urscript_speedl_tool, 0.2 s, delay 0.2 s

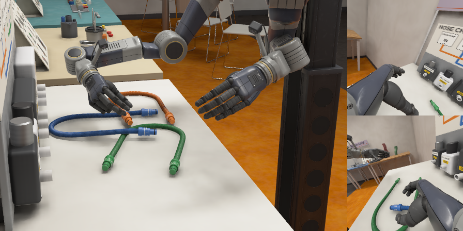R -134 520 1500, 79 59 -15, -10 -12 -99, 58, tips 15 11 124, 24 83 125, 7 83 125, -9 40 66, -21 39 59. L 77 403 1211, -82 56 14, 25 13 96, 96, tips 15 12 123, 21 -106 124, 4 -106 125, -13 -107 122, -28 -104 102. Base. Camera 609, 0 34 94, 100 0 0

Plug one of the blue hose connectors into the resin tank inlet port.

speedl(in_tool([-0.019, 0.016, 0.017, 0.08, 0.02, -0.10]), a=5) # right
rq_move(102) # right
set_thumb([0.000, 0.000, 0.000]) # right
set_index([0.000, 0.000, 0.000]) # right
set_middle([0.000, 0.000, 0.000]) # right
set_ring([0.000, 0.000, 0.000]) # right
set_little([0.000, 0.000, 0.000]) # right
speedl(in_tool([-0.005, -0.001, 0.003, 0.00, 0.00, 0.00]), a=5) # left
rq_move(0) # left
set_thumb([0.000, 0.000, 0.000]) # left
set_index([0.000, 0.000, 0.000]) # left
set_middle([0.000, 0.000, 0.000]) # left
set_ring([0.000, 0.000, 0.000]) # left
set_little([0.000, 0.000, 0.000]) # left
set_base([0.000, 0.000, 0.00])
